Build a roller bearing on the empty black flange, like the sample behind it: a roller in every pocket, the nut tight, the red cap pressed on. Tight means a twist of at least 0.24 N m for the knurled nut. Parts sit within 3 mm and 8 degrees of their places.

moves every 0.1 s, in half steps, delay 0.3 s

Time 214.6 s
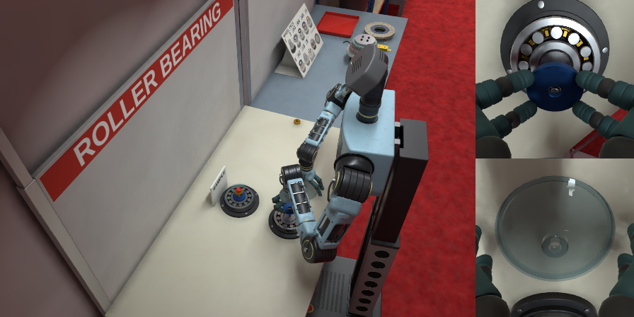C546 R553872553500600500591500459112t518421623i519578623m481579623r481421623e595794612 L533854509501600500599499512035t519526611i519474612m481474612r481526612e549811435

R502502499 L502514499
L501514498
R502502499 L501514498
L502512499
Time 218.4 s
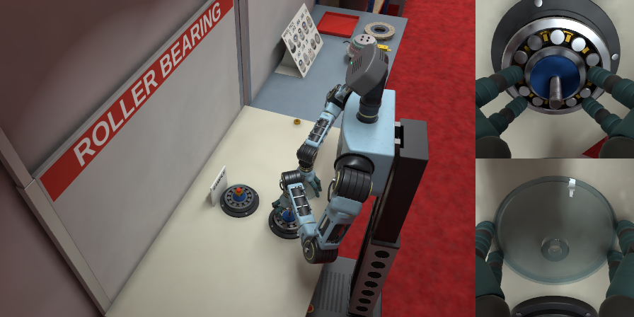C546 R553874553500600500591500459112t519432629i519569629m481569629r481432630e595794612 L532862508500600500599500512059t519538620i519462620m481462620r481538620e550811434

R498454492 L455490377
R492438477 L452490374
R483428461 L450490373e496428400
R471432437 L450488373
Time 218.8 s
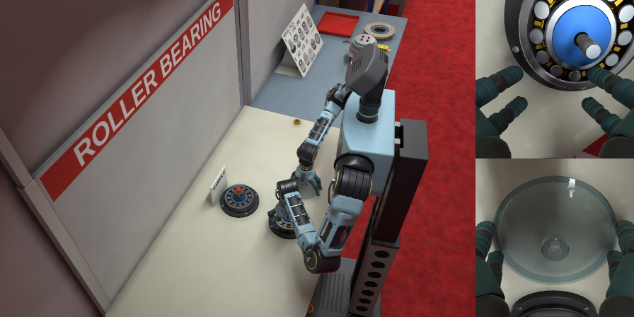C546 R553871552500600500591500459112t519432630i519569629m481569629r481432630e595793612 L527861494500600500599500512059t519538620i519462620m481462620r481538620e550806421

R461440417 L450488373
R456450404 L450488373
R454454398 L450490373
R454456398 L451488377
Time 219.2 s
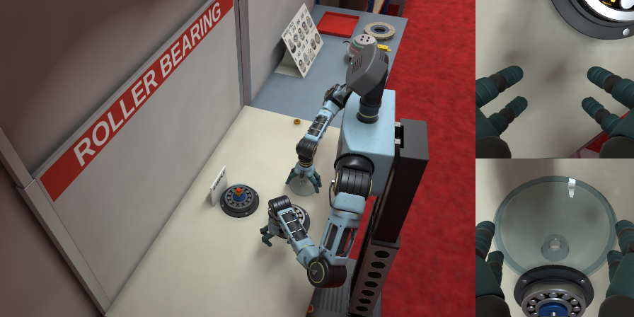C546 R551861548500600500591500459112t519432630i519569629m481569629r481432630e591794611 L519859476500600500599500512059t519538620i519462620m481462620r481538620e550795404

R454458398 L455488386
R455460402 L461490401
R459466409 L467492416
R465484422 L474492434
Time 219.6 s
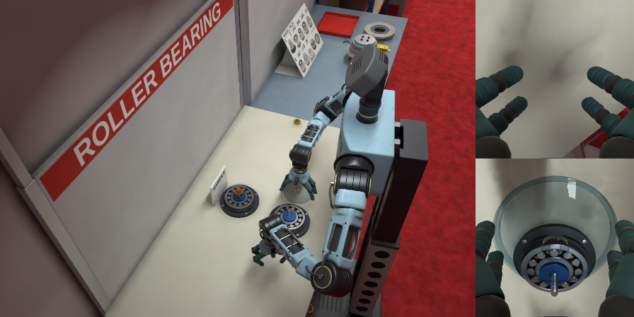C546 R544853532500600500591500459112t519432630i519569629m481569629r481432630e578801597 L510858454500600500599500512059t519538620i519462620m481462620r481538620e550779391

R473504437 L483492453
R483520461 L493496473
R493526481
R498520494 L501498498
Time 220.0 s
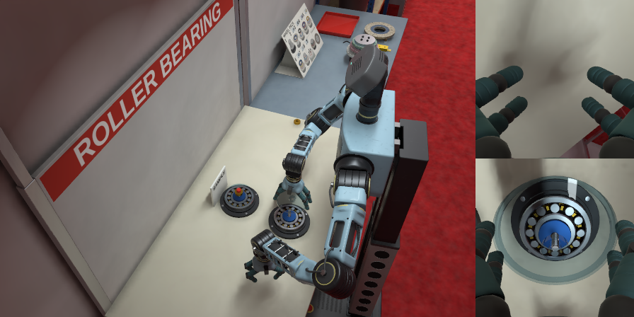C546 R535846514500600501591500459112t519432630i519569629m481569629r481432630e567803582 L503856436500600500599500512059t519538620i519462620m481462620r481538620e549767386

hold
hold
hold
hold
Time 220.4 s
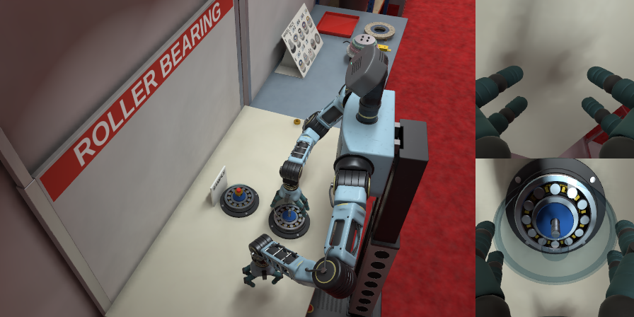C546 R532850509500600501591500459112t519432630i519569629m481569629r481432630e565804577 L502856432500600500599500512059t519538620i519462620m481462620r481538620e549764385

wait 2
R503498503 L503498503
R503498505
L503498503
hold
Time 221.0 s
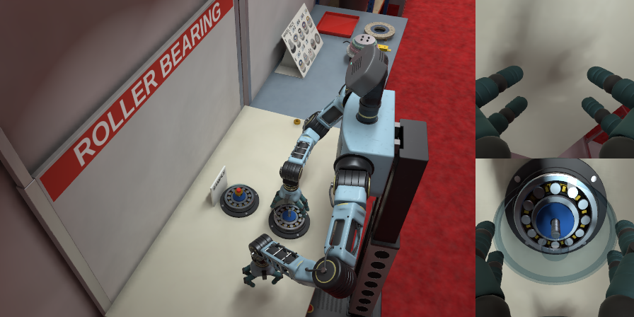C546 R532851509500600500591500459112t519432630i519569629m481569629r481432630e565804577 L502856432500600500599500512059t519538620i519462620m481462620r481538620e549764385

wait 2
R502500499
R504504499
R504506499
R504510501
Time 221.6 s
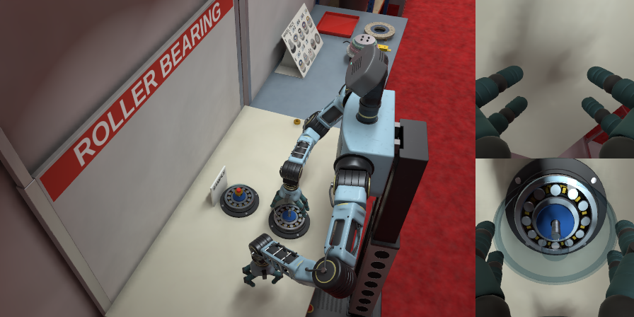C546 R533851509500600500591500459112t519432630i519569629m481569629r481432630e566804578 L502856433500600500599500512059t519538620i519462620m481462620r481538620e549764385

R504512501
R502514501t499511504i501481506m501482506r501518506
R502514501
R502512501
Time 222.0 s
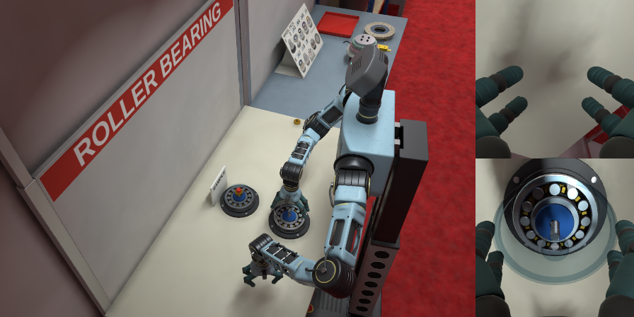C546 R533852509500600500591500459112t519432630i519569629m481569629r481432630e566804577 L502856433500600500599500512059t519538620i519462620m481462620r481538620e549764385

R502512501
R502514501i501481505m501482505r501518505
R502514501e509506495
R502514501
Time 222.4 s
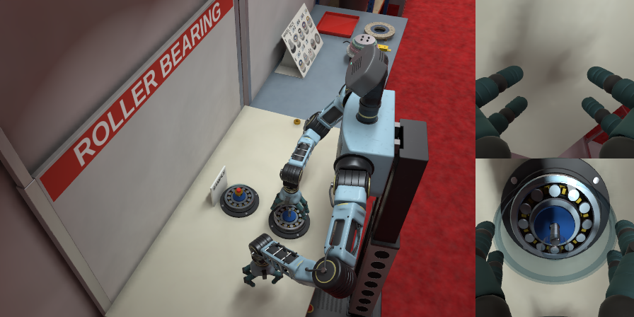C546 R533854509500600501591500459112t519432630i519569630m481569629r481432630e566804577 L502856433500600500599500512059t519538620i519462620m481462620r481538620e549764385

R502512501
R502512501
R502512501
R502514501
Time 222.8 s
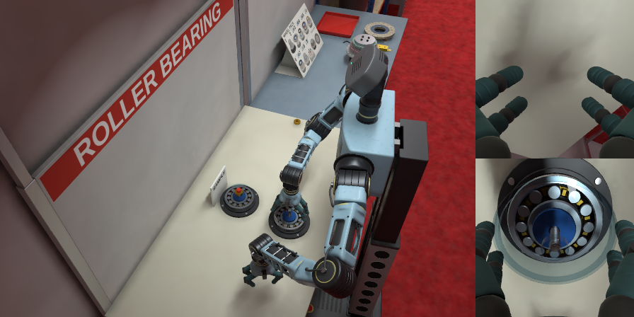C546 R533857509500600500591500459112t518432630i519569629m481569629r481431630e567805577 L502856433500600500599500512059t519538620i519462620m481462620r481538620e549764385

R502514501
R502514501
R502512501
R502512501
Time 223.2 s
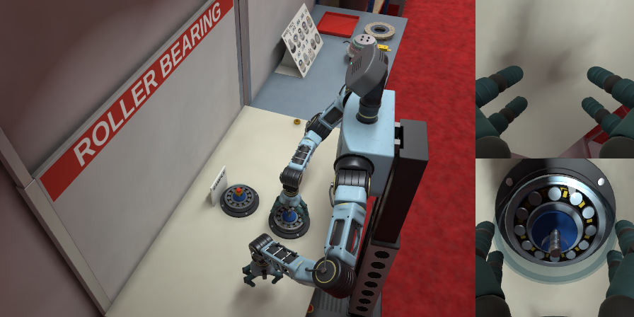C546 R533859509500600501591500459112t518432630i519569629m481569629r481431630e568805577 L502856433500600500599500512059t519538620i519462620m481462620r481538620e549764385

R502512501
R502514501
R502512501
R502512501
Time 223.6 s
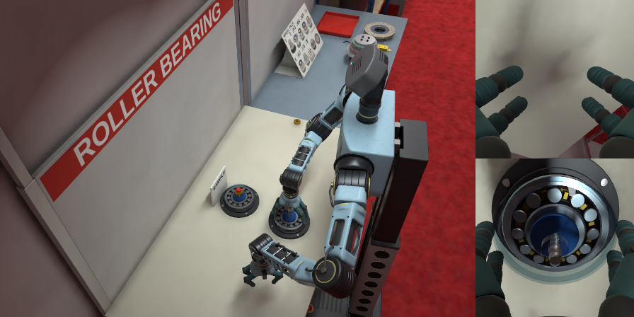C546 R533862509500600501591500459112t518432630i519569629m481569629r481431630e568806577 L502856433500600500599500512059t519538620i519462620m481462620r481538620e549764385

hold
hold
R502502501i501481506m501483505r501518505
L502498501
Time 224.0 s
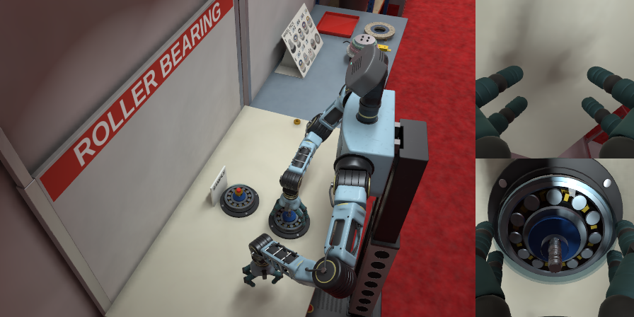C546 R533864509500600500591500459112t518432630i519569629m481569629r481431630e569806576 L502856433500600500599500512059t519538620i519462620m481462620r481538620e549764385

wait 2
R502504501t499507503i501488504m501490504r501510504
Rt500501501i500498501m500498501r500502501
Rt500498499i500502499m500502499r500498499
R502500501t500497498i500504498m500504498r500497498
R502492501t500493495i500508495m500508495r500492495
R502482501t500491494i500509494m500509494r500491494
R502468501t500493496i500506496m500506496r500494496
R502460501t500497498
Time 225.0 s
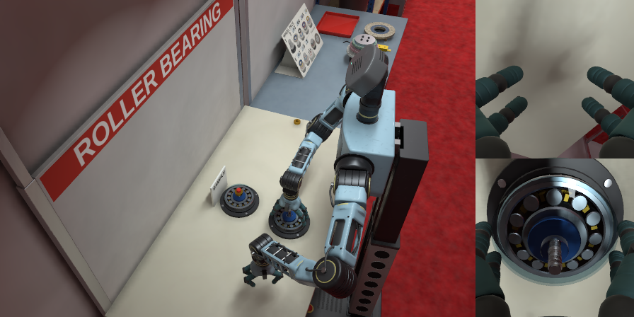C546 R533865509500600500591500459112t518429628i519571628m481571628r481429628e569806576 L502856433500600500599500512059t519538620i519462620m481462620r481538620e549764385

R502468501
hold
hold
hold
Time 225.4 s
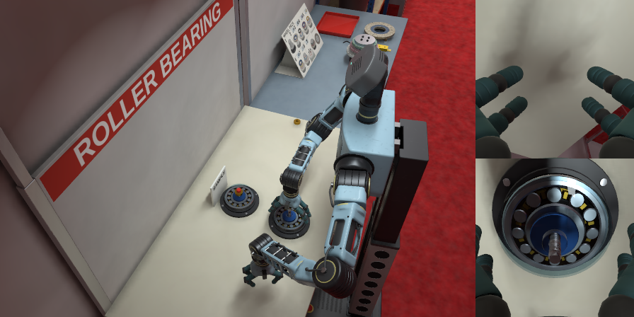C546 R533860509500600500591501459112t518421623i519579623m481579623r481421624e568806577 L502856433500600500599500512059t519538620i519462620m481462620r481538620e549764385

R502498501
hold
R503494505500506500500t500512508i500487508m500487508r500513508
R504486515500518500500
R507482535498532501500t500513506i500487506m500487506r500513506
R511484557498540501500t500515503i500486503m500487503r500513503
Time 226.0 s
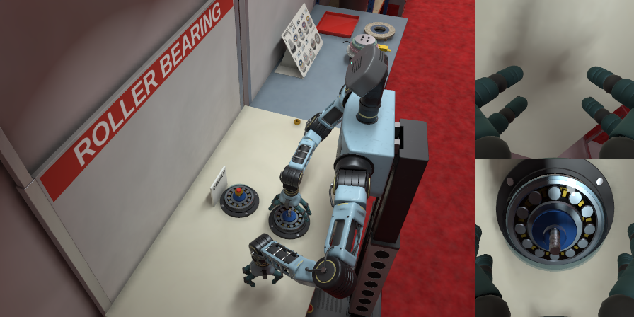C546 R533858509500600500591500459112t518421623i519579623m481579623r481421623e568805577 L502856433500600500599500512059t519538620i519462620m481462620r481538620e549764385

R514492577500546500500t500513501i500488501m500488501r500512501
R516498591500546500500t500512500i500488500m500487500r500512500
R517502597500548500500t500510500i500489500m500489500r500511500
R518504599502548499500t500511500i500489500m500489500r500511500
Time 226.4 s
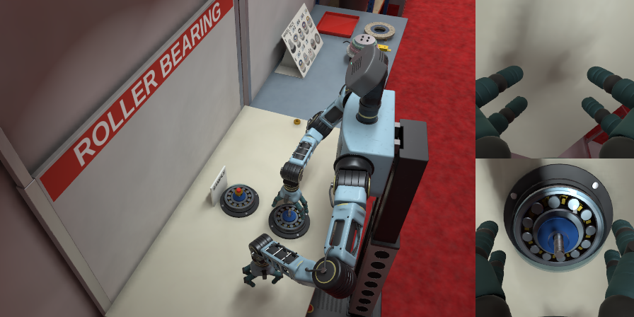C546 R533856514500600500584500446112t518437631i519564631m481565631r481436631e571806581 L502856432500600500599500512059t519538620i519462620m481462620r481538620e549764385

R516506599502548499500t500511500i500489500m500488500r500511500
R516506599502546499500t500511500i500489500m500489500r500511500
R518506599500548500500t500511500i500489500m500489500r500511500
R518506599500548500500t500510500i500489500m500488500r500511500
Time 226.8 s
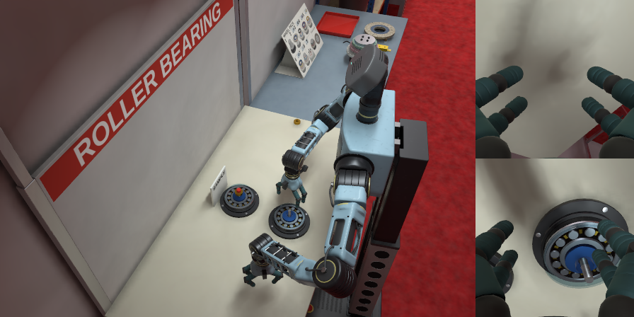C546 R536856529500600499566500425083t518452632i519550631m481550631r481450631e580805592 L502856433500600500599500512059t519538620i519462620m481462620r481538620e549764385

R518506599500548500500t500504500i500490500m500495500r500510500
R516506599502546499500t500504500i500495500m500495500r500505500e558468549
R516506599502546499500i500499500m500498500r500501500
R516504599502548499500t500506499i500494499m500492499r500506499
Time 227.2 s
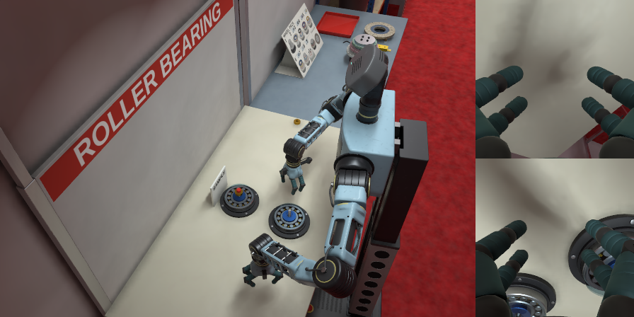C546 R538857546500600499542500409057t518465632i519538631m481538631r481462631e590801603 L502856433500600500599500512059t519538620i519462620m481462620r481538620e549764385

R516504599500548500500t500501500i500498500m500497500r500502500
R518506599500548500500
R518506599500546500500t500498500
R518506599502546499500
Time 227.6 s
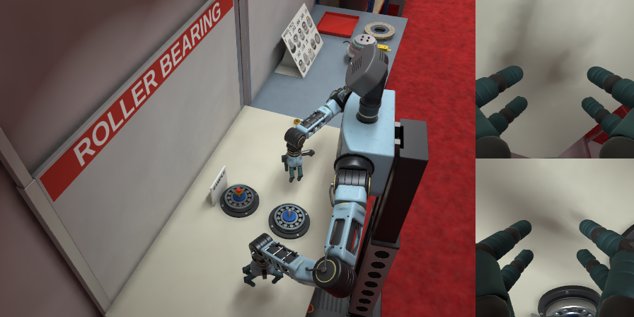C546 R541858562500600500516500401047t518470631i519532631m481533631r481467631e600795611 L502856433500600500599500512059t519538620i519462620m481462620r481538620e549764385

R516504599502548499500
R516504599502548499500
R516504599500548500500
R518504599500548500500
